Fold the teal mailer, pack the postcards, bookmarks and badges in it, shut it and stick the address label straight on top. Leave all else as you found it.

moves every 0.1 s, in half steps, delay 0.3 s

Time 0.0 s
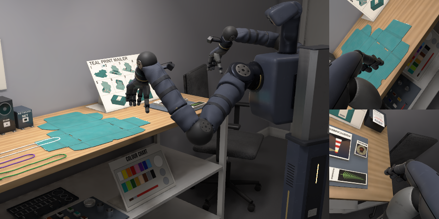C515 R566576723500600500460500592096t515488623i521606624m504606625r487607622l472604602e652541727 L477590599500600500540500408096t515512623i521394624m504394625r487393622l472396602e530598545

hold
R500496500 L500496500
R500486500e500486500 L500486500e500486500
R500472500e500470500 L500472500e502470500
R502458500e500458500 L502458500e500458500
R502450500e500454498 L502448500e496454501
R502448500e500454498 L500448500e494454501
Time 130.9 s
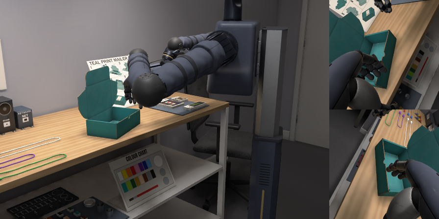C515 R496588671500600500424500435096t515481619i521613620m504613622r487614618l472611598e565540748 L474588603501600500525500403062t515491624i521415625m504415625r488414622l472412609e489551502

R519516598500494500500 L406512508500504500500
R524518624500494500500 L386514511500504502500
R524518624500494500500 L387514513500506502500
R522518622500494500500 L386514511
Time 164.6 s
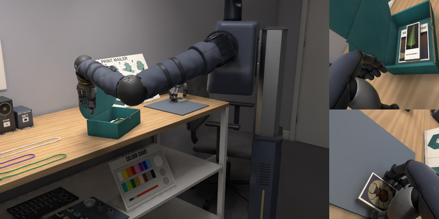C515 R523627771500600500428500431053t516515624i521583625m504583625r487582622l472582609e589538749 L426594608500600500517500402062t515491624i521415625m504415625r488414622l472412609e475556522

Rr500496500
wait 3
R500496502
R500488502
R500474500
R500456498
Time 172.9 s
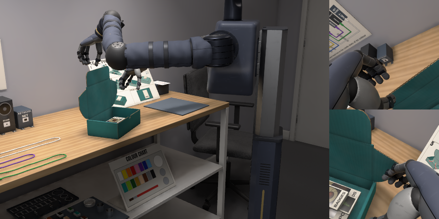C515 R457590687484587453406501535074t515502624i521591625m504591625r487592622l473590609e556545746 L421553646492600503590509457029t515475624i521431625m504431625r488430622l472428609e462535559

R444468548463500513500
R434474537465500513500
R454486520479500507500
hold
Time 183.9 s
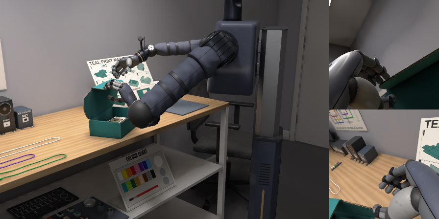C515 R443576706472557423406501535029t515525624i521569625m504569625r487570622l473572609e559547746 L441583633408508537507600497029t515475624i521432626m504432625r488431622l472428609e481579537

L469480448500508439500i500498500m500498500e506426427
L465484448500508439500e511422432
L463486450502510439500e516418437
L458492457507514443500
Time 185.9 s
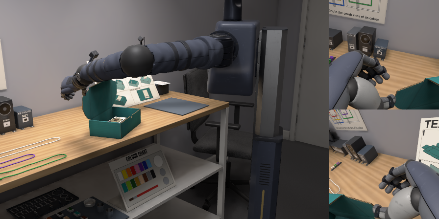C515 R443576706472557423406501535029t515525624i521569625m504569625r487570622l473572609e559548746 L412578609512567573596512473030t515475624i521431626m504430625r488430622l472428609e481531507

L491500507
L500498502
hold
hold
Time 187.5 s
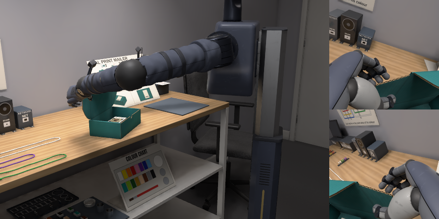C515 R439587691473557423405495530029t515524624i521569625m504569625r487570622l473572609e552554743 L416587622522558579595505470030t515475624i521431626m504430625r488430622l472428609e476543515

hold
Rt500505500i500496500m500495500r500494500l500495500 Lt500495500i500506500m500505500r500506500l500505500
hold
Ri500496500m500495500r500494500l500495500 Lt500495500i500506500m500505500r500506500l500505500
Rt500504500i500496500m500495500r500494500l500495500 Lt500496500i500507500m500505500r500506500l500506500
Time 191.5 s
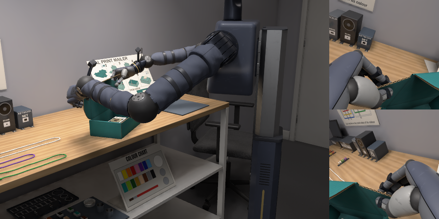C515 R438587691472557423405495530000t515539624i521553625m503552625r488552621l472550609e552554742 L416587622522558579595505470000t515462624i521449626m504448625r488449622l472451610e484569518

R509502495498522500500e517504504 L510502499500478500500
R509502495498522500500 L510500499500478500500
R509502493498528500500 L512502500502472500500
R513502488498536500500 L518502502502464500500
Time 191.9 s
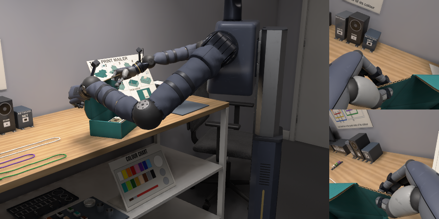C515 R439587691465557426408495540000t515539624i521553625m504552625r488552622l472550609e553551744 L417587622514557581598505480000t515462624i521449626m504448625r488449622l472451610e487574518

R516502486498544500500 L523502503502458498500
R518502482496552501500 L525502507504450497500
R515502478496556501500 L528502510504444499500
R515502474496556501500 L530502514504444499500e541574583
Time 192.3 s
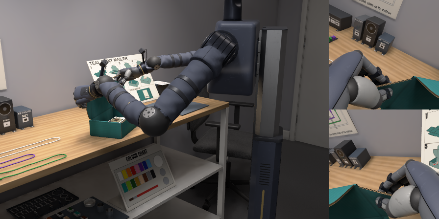C515 R441587690449556435420495559000t515539624i521552625m504553625r488553622l472550609e558561742 L419587621495557582600505503000t515462624i521450626m504448625r488447622l472451610e492580518

R514502472496554501500 L529502518504448499500e532560591
R510502468496548501500 L527502521502454500500e526548591
R506502467498540500500 L523502523502460498500e520536588
R504500467498532500500 L522502527502468498500e514524577
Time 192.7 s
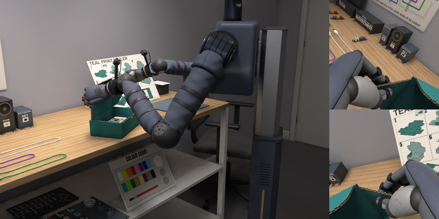C515 R444587687427555459449496586000t515540624i521553625m504553626r488553622l472550609e557577733 L423587622464555575591504541000t514462624i521450626m504448625r488447622l472451610e501595531

R502500467498526500500 L518502528502474500500t502484494e511516567
R498502468498524500500 L516502528502478500500e506510562
R494502471498522500500 L514502528502478498500i499513495
R492502473498524498500 L510502529500476498500
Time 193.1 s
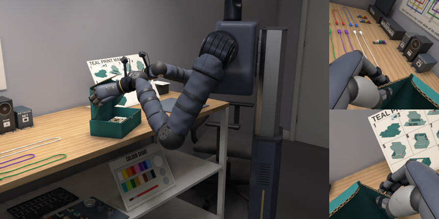C515 R445587683418554480475497597000t515540624i521554625m504553625r488551621l472550609e548587720 L427587625444554563576503565000t515461624i521448626m504448624r488450622l472451610e506603548

R492502473498524500500 L510504529500476500500
R500508472501516504500 L513508522503484504500
R511514474503506510500t499513495 L522514511504494512500
R525526477507500519500 L531524504507500519500t499485494
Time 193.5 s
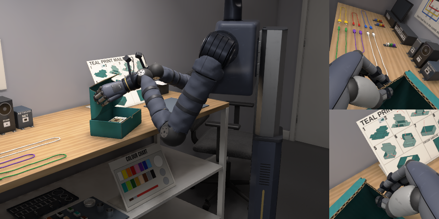C515 R445587680415553494491498600000t516540624i521556626m504552625r488550621l472550609e541592710 L429587628435553554564502576000t516462624i521447626m504449624r488451621l472451610e507605560

R533534477508496527500e552530497 L536534499507502525500
R534540479508496527500e561536492 L538540497508504527500
R532544482507496525500e558528492 L534544498508506527500
R528546484509496523500 L528546496507506525500
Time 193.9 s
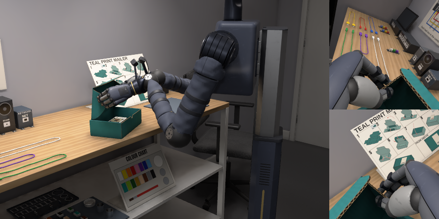C515 R449589677409542504502494600000t517541624i521557626m504553626r488550621l472550609e541595705 L433589628424543549556505583000t516461624i521446627m504449624r488451621l472451610e512607562

R525548489509496523500t498512495 L524548495507504525500e523504459
R519546493507496521500 L518546496505502524500
R514542496507496519500i499487495 L512540496505504520500
R506528497504496512500 L506526501502504512500
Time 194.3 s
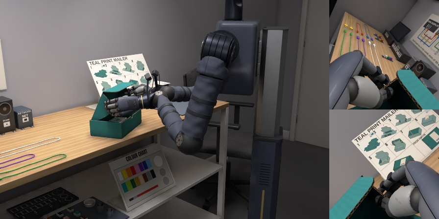C515 R456596675403523506504488599000t516541624i521557626m504553626r488550621l472550609e553600704 L440596625417522552555511583000t516461624i521447627m504449624r488451621l472451610e521610552

hold
L499506506
hold
Lt499489496i499511496m500502499
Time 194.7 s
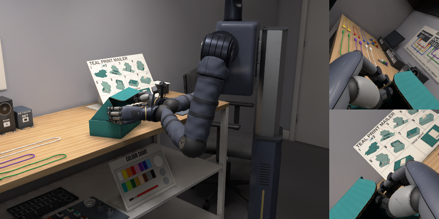C515 R459601674401509505504485599000t516540624i521556626m504553625r488550621l472550609e558602704 L443601624416509553553516583000t515461624i521447626m504448625r488451621l472451610e524610546

Lt500496499i500504499m500501500
Rt497512496i500489496 Lt500501500i500499500m500499500r500499500l500499500
Lt500502500i500498500m500498500r500497500l500497500
Lt500503500i500497500m500496500r500496500l500496500
Lt500504500i500492501m500495500r500495500l500495500
Lt500512500i500484499m500488500r500487500l500485500
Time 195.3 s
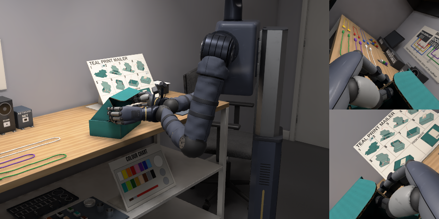C515 R459601674401509505504485599000t516540624i521556626m504553625r488550621l472550609e558602704 L443601624416510553554516583000t516462624i521446627m504448625r488451621l472451610e524610546

Lt500519500i500475497m500485500r500477501l500477500
Lt500525500i499469494m500477501r500474501l501477501
Lt500518500i500478497m500482501l500482500
Lt500509500i500492500m500486500r499488500l501489499
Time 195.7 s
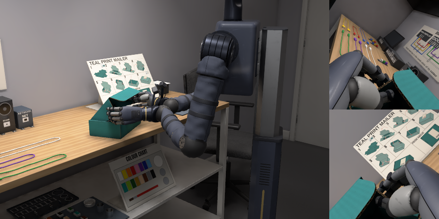C515 R459601674401509505504485599000t515540624i522555626m504553625r488550621l472550609e558602704 L443601624416510553554516583013t515468624i521439628m504441625r488444621l472443610e524610546

Li501502502l500492499
Ll500495499
hold
hold
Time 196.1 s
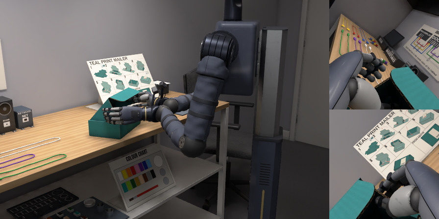C515 R459601674401509505504485599000t515540624i522555626m504553625r488550621l472550609e558602704 L443602625416510553554516582062t515491624i520411624m504418626r488418622l473417610e524610546

hold
L502500498
L515498488
L532498480
L546496470
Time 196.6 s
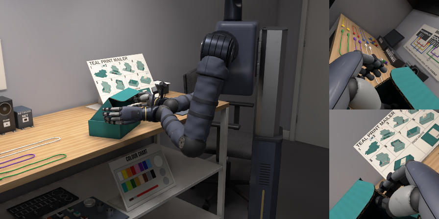C515 R459601674401509505504485599000t515540624i522555626m504553625r488550621l472550609e558602704 L443602625416511553554516582062t515492624i521414625m504415625r487415622l472412609e524610546

L549492461498502498500
L521488445485512490500e506476421
L485482431468522484500e473454391
L459470431459528481500e451436385
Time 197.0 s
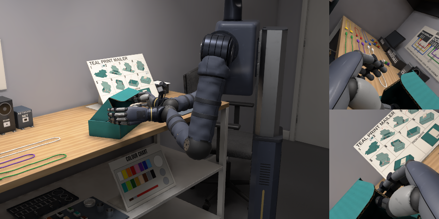C515 R459601674401509505504485599000t515540624i522555626m504553625r488550621l472550609e558602704 L450601620416511554555516582062t515492625i521414625m504415625r487415622l472412609e528610542

L448460442459528479500e436426399
L449444464459528479500e422424426
L456432488457530479500e413426453
L470428516457530479500e406436488
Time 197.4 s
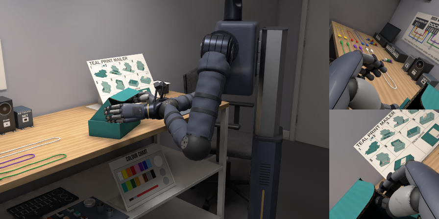C515 R459601674401510505503485599000t515540624i522555625m504553625r488550621l472550609e558602704 L447597607428533561569526567062t515492625i521414625m504415625r487415622l472412609e525602522

L483432539459528479500e402448521
L498446559459528479500e402464551
L509462571457530477500
L516476579457530477500
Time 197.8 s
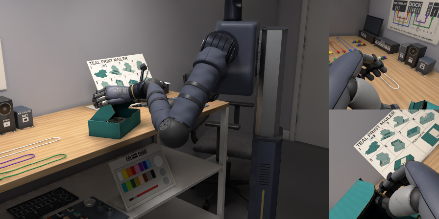C515 R459601674401510505503485599000t515540624i522554625m504552625r488550621l472550609e558602704 L440584606448561560585532542062t515491625i521414625m504415625r487415622l472412609e507587512

L517484581457530479500
R498506498502500498500 L519492582457530479500
L523498582459530479500e437460605
L525504581459530479500e449458604
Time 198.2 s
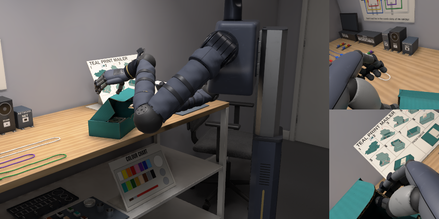C515 R459601674401510505503485599000t515540624i522554625m504552625r488550621l472550609e558602704 L442577618468582548595527517062t515491625i521414625m504415625r487415622l472412609e487580526

L525510579459530479500e462460606
L527514581459530479500e472460609
R498504500 L526514575461526481500
L516508546476516487500
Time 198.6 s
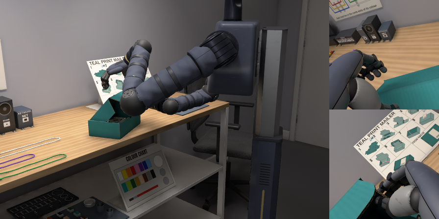C515 R459601674401509505504485599000t515540624i522554625m504552625r488550621l472550609e558602704 L449578637492597521598511486062t515491625i521414625m504415625r487415622l472412609e474573549

L506502515491506495500
L500500498
hold
hold
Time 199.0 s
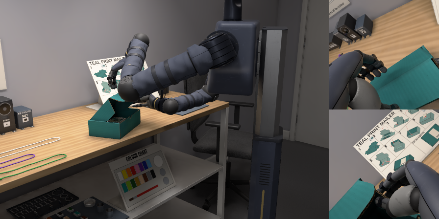C515 R459601674401509505504485599000t515539624i521554625m504552625r488550621l472550609e558602704 L454580649505600498595495470062t515491625i521414625m504415625r487415622l472412609e470565568

hold
hold
L498502502
hold
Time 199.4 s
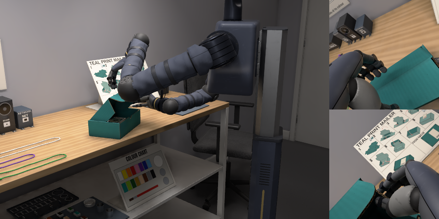C515 R459601674401510505504485599000t515539624i522554625m504552625r488550621l472550609e558602704 L454580648505600498595495470062t515491625i521414625m504415625r487415622l472412609e470565568

hold
hold
Rt498510496i499493497m501496498 L500520498500502502500
Rt499503499i500498499m500499499 L499540496
Rt500499500i500501500m500501500r500501500l500501500 L499544496503502506500
